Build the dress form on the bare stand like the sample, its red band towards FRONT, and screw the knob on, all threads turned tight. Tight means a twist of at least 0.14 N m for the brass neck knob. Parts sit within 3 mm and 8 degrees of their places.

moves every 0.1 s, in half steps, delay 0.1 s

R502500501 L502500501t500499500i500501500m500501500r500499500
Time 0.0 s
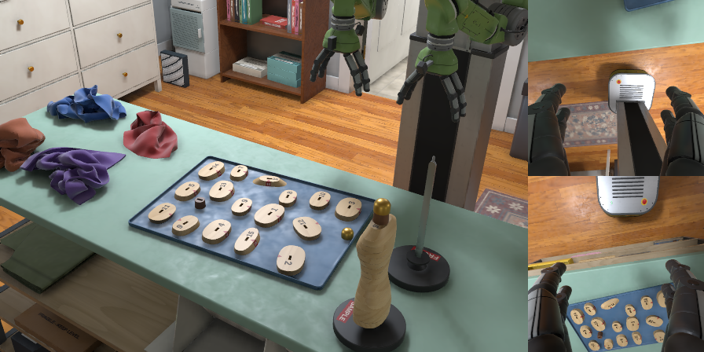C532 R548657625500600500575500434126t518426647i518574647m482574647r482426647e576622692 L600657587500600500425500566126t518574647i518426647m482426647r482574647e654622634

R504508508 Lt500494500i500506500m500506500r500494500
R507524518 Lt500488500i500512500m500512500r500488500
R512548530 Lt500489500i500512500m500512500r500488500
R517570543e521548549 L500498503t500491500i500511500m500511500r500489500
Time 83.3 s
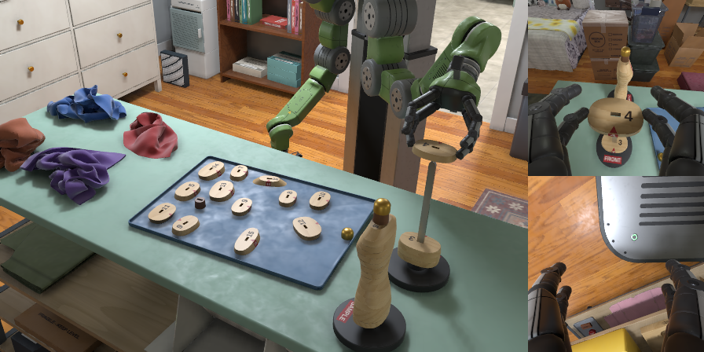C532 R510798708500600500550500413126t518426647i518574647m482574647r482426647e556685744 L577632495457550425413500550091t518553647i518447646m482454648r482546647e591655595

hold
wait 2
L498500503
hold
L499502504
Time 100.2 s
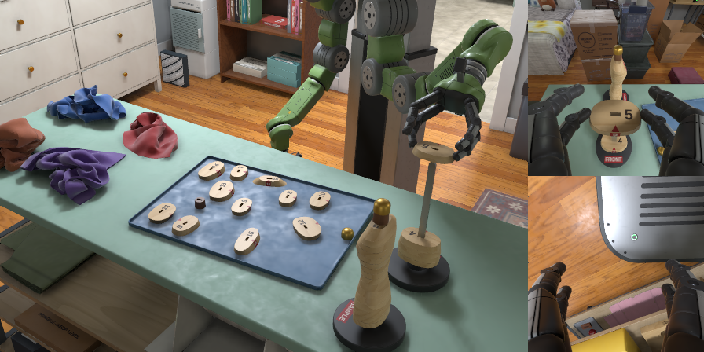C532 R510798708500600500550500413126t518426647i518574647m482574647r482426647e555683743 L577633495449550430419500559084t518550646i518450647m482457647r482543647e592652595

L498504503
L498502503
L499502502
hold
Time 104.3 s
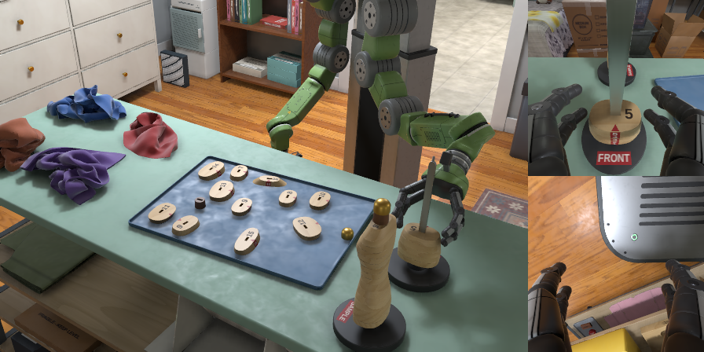C532 R510798708500600500550500413126t518426647i518574647m482574647r482426647e555683743 L577681496447547429420500559090t518554646i518448647m482450647r482550647e588675610

hold
L500496503
L502496504
L507494513
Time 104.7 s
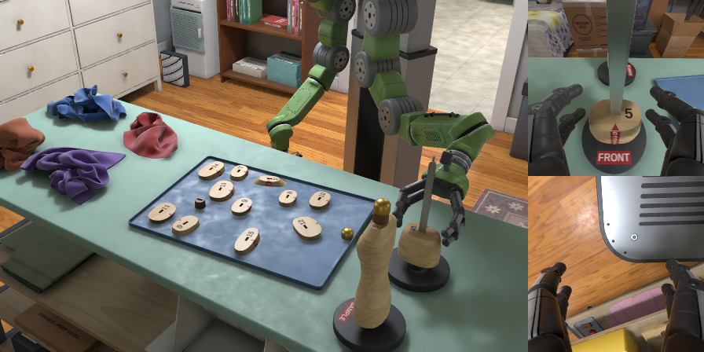C532 R510798708500600500550500413126t518426647i518574647m482574647r482426647e555683743 L577681496447547429420500559088t518552646i518448647m482448647r482551647e588675610

L514490524
L521478541
L522462563
L518462559
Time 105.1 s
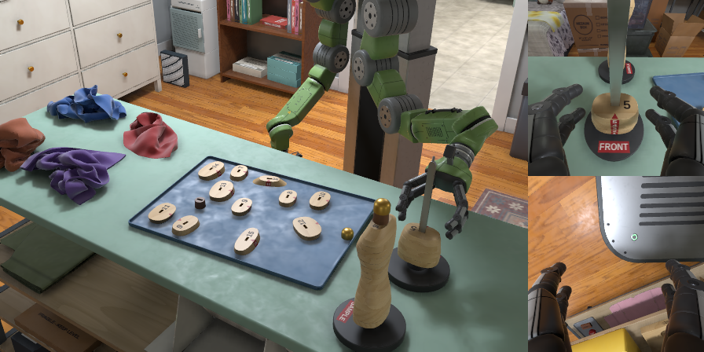C532 R510798708500600500550500413126t518426647i518574647m482574647r482426647e555683743 L580679501448547429419500559088t518552646i518448647m482448647r482552647e588675614

L507480530
hold
hold
hold
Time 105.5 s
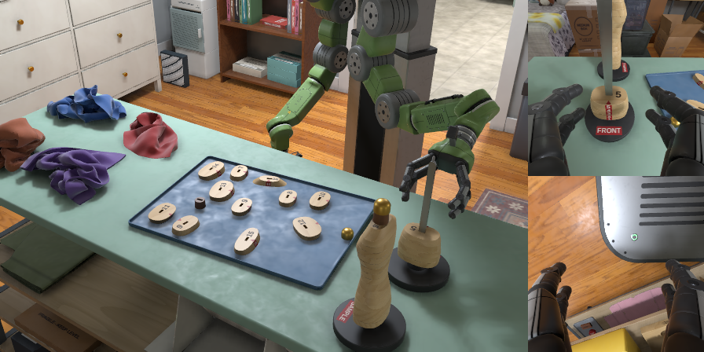C532 R510798708500600500550500413126t518426647i518574647m482574647r482426647e555683743 L583674509448547429419500559088t518552646i518448647m482448647r482552647e588675619

hold
L474476530t500496500i500502500m500503500r500498500
L446452557t500490500i500508500m500508500r500492500
L431438550501502498500t500488500i500511500m500512500r500489500
